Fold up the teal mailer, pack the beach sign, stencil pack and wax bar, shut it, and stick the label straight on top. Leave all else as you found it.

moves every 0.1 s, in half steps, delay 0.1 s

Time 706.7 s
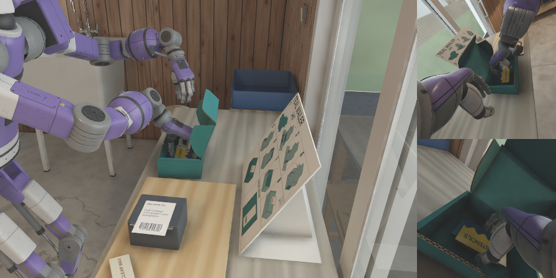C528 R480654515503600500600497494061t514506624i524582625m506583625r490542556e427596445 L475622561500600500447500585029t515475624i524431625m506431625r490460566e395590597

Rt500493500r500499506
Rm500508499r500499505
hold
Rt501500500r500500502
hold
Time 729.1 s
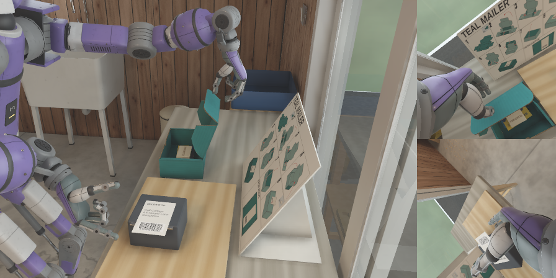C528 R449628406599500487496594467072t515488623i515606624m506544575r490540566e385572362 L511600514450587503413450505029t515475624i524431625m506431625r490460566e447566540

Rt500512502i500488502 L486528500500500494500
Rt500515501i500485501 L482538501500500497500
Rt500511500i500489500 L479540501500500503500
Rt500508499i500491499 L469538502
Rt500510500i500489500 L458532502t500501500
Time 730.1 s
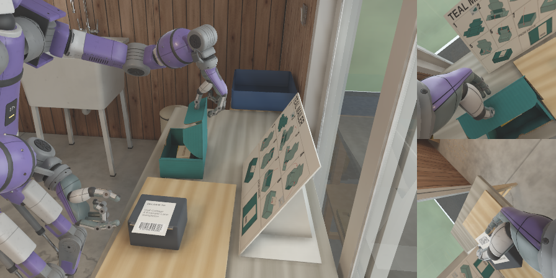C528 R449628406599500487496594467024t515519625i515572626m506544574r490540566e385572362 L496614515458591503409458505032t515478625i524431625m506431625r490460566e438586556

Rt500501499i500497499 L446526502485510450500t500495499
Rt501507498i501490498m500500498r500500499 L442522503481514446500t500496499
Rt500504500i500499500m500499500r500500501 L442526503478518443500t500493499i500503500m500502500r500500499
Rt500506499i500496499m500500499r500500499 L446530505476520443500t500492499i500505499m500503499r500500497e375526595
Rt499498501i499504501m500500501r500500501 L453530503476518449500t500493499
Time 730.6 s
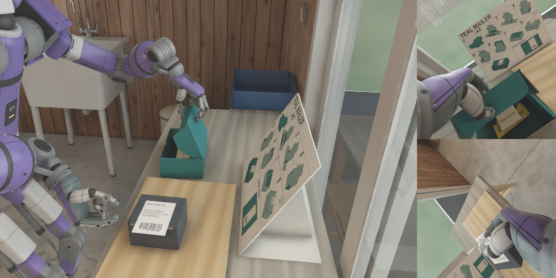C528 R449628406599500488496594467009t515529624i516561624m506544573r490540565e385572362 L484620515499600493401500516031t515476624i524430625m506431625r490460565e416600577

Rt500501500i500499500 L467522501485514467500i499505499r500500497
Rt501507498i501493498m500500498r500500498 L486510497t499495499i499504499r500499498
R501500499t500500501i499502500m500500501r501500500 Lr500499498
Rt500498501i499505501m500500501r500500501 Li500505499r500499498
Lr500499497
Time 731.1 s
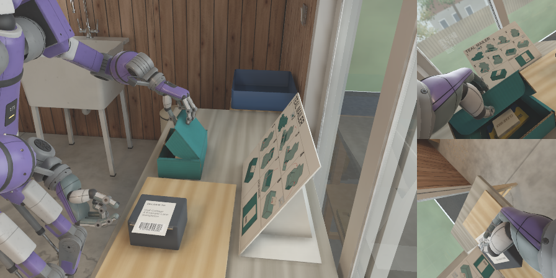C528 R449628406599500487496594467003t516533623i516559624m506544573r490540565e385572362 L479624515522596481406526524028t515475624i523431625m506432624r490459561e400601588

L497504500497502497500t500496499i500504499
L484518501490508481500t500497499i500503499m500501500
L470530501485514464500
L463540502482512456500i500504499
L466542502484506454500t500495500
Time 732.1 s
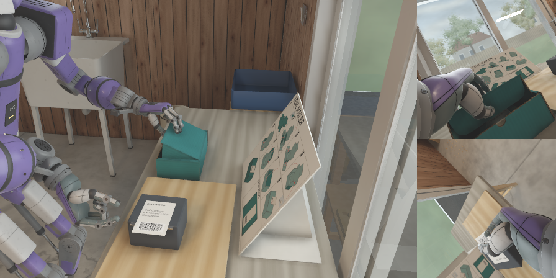C528 R449628406599500487496594467009t515529624i515564625m506544575r490540566e385572362 L470635515556575465427564523029t515475625i524431625m506431625r490458559e368614585

L482500501512508538500t500497499i499502500
L484502504513512543500t500498499m500503499
L487508504516514543500t499498499i500501499m500503499r500501502
L491512503522516540500t500495499i500502499m500505499
L494516503525516537500t501494499i500502500m500505499r500500501
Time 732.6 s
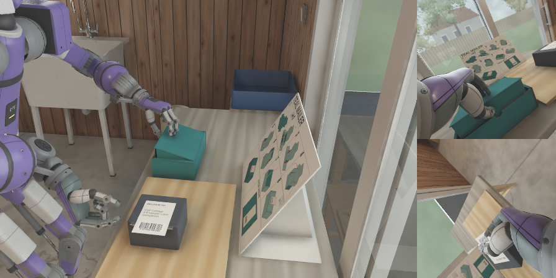C528 R449628406599500487496594466009t515529624i515564625m506544575r490540566e385572362 L465636516528592471413537533030t515475624i523432625m506428626r490458560e383598597

L497518500525514529500t501495499i500502500m500505499r500500499
L500518500522514520500t500503501i501498501m500501500r500501505
L501512499514508512500
Lm500499501
L500502500i500499500
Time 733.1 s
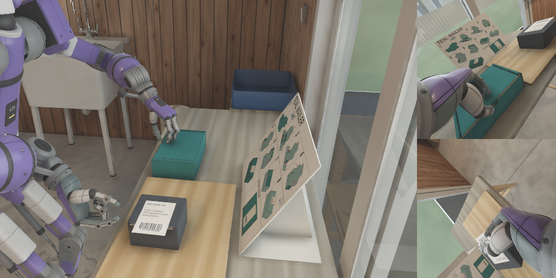C528 R449628406599500487496594467009t515529624i515564625m506544575r490540566e385572362 L463641516504599487413509548027t515473624i524432625m506432625r490460565e395595595

L500500500t500501500m500498501
hold
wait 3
L501508499506504500500
L501514499510508502500
L501512499508508503500
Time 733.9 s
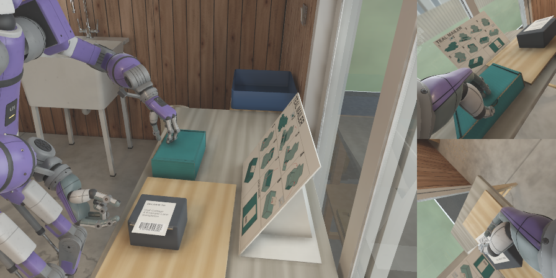C528 R449628406599500487496594467009t515529624i515564625m506544575r490540566e385572362 L463641517503599489413508549029t515475624i524431626m506431625r490460566e396595595

L500504500
L497484503
L497462508501502501500m501497502
L508448534503510500500m500499500
L520452564503520500500m500501500
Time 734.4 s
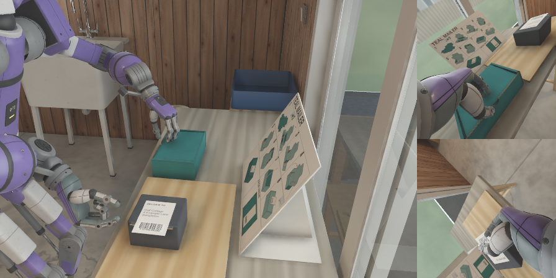C528 R449628406599500487496594466009t515529624i515564625m506544575r490540566e385572362 L463638517502600493415505552030t515475624i524431625m506430626r490460566e398593595

L531460587503528500500m500501499
L535468597504532501500
L535472597504532501500
L535472597504532499500
L534474595504532499500
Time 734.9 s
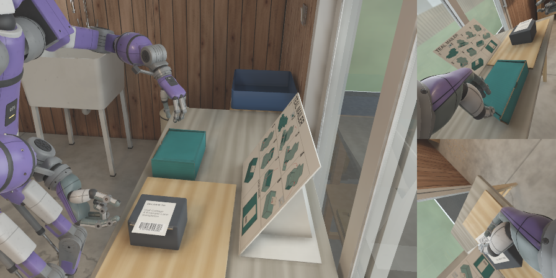C528 R449628406599500487496594466009t515529624i515564625m506544575r490540566e385572362 L470628538500600496429503571029t515475624i524431625m507431625r490460566e395578602

L532474594506532500500
L528480578504528501500
L522484557503520500500
L511492531503512500500
hold
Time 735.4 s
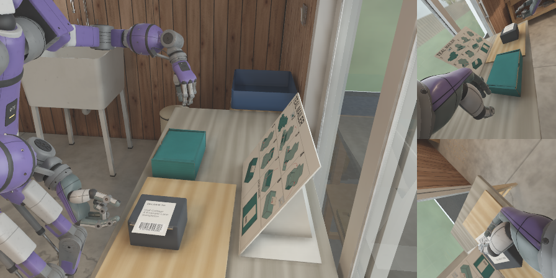C528 R449628406599500487496594466009t515529624i515564625m506544575r490540566e385572362 L477622559500600499449501586029t515475624i524431625m507431625r490460566e397577602

hold
hold
R500514500
R500532500
R500550500e508532511
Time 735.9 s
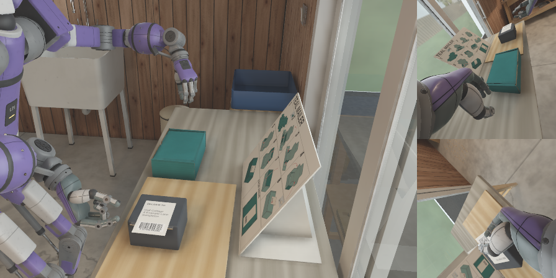C528 R449629406599500487496594466009t515529624i515564625m506544575r490540566e385572362 L478622561500600500450500587029t515475624i524431625m507431625r490460566e398577601

R504556499500502500500e510536513
R526542495
R547522494
R551506493
R540502495
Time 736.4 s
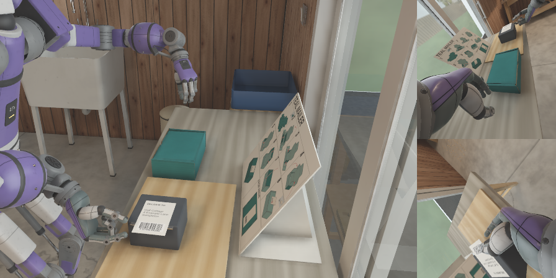C528 R454639405599500486496594466009t515529624i515564625m506544575r490540566e389578365 L478622561500600500450500587029t515475624i524431625m507431625r490460566e398577601

R521500496
hold
R500500500
hold
Rt500503500i500498500
R500500500499500501500t500506500i501496500
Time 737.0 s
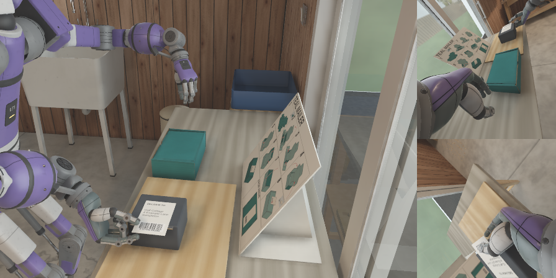C528 R459640404599500486495594467009t515529624i515564625m506544575r490540566e391578366 L478622561500600500450500587029t515475624i524431625m507431625r490460566e398577601

hold
Rt499505500i500496500
Rt500505500i500496500
Rt500504500i500496500
Rt500505500i500496500
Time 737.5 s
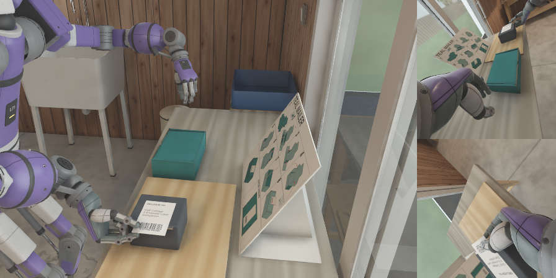C528 R459640404599500486495594466000t515538625i516558625m506544575r490540566e391577366 L478622561500600500450500587029t515475624i524431625m507431625r490460566e398577601

Rt500505500i501496500
Rt500501500i501495500
Rt500502499
R503498500t501511496i501491496m500500498r500500498
R501482501t502521492i503484492m500500497r500500497
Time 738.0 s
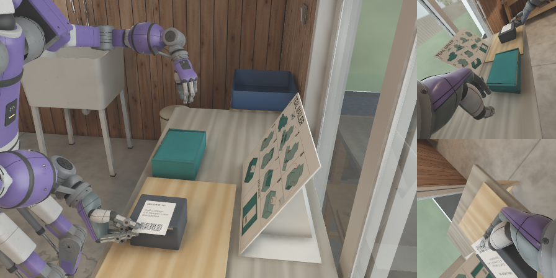C528 R459640404599500486495594466000t515539625i517553626m506544574r490540566e391577366 L478622560500600500450500587029t515475624i524431625m507431625r490460566e398577601

R500464500t503528488i505477488m500500497r500500497
R499444499i504477488m500500497r500500497
R499428496499500499500t503526487i504475486m500500497r500500497
R499422499m500500497r500500497
R500424500t505523489i505478488m500500497r500500497
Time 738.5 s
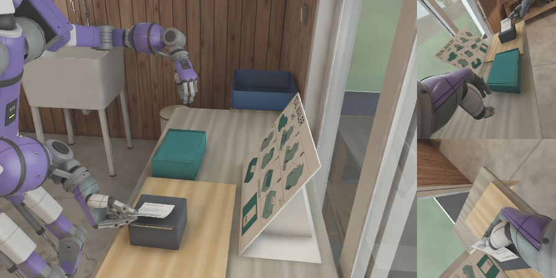C528 R459627404599500487495594466000t514544624i517552625m506544569r490540561e388573364 L478622560500600500450500587029t515475624i524431625m507431625r490460566e398577601

R501434501t505521491i504480490m500500497r500501497
R501450499t503512495i502487495m500500497r500501497
R500474500t503510496i502489496m500500497
Rm500500497r500501498
Rm500501498
